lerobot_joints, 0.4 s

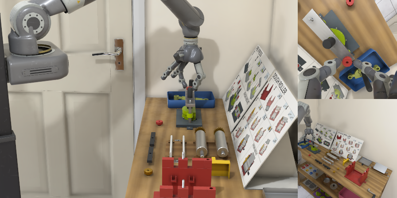R joints 2 61 21 71 -40 61 -104, 729 111 934, 0 0 -100, -34 94 0, 32, tips 0 -29 176, 30 124 157, 0 27 178, -30 122 160. Torso joints 886. Base. Camera -260 -1647 1551, 39 86 -32, 91 -41 0
{"j1.pos": 2.4, "j2.pos": 61.4, "j3.pos": 20.6, "j4.pos": 70.7, "j5.pos": -39.8, "j6.pos": 60.9, "j7.pos": -103.8, "grip.pos": 21, "thumb_x.pos": 0.0, "thumb_y.pos": -28.9, "thumb_z.pos": 175.7, "index_x.pos": 30.3, "index_y.pos": 124.4, "index_z.pos": 157.0, "middle_x.pos": 0.0, "middle_y.pos": 26.6, "middle_z.pos": 177.9, "ring_x.pos": -30.3, "ring_y.pos": 121.7, "ring_z.pos": 159.7, "t1.pos": 886.3, "forward.pos": 0.0, "left.pos": 0.0, "turn_left.pos": 0.0}

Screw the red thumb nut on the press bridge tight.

{"j1.pos": 10.4, "j2.pos": 66.0, "j3.pos": 36.0, "j4.pos": 70.0, "j5.pos": -58.4, "j6.pos": 66.5, "j7.pos": -146.3, "grip.pos": 21, "thumb_x.pos": 0.0, "thumb_y.pos": -28.7, "thumb_z.pos": 175.6, "index_x.pos": 30.3, "index_y.pos": 124.4, "index_z.pos": 157.0, "middle_x.pos": 0.0, "middle_y.pos": 26.7, "middle_z.pos": 177.8, "ring_x.pos": -30.3, "ring_y.pos": 125.3, "ring_z.pos": 156.2, "t1.pos": 886.6, "forward.pos": 0.2, "left.pos": 0.0, "turn_left.pos": 0.0}
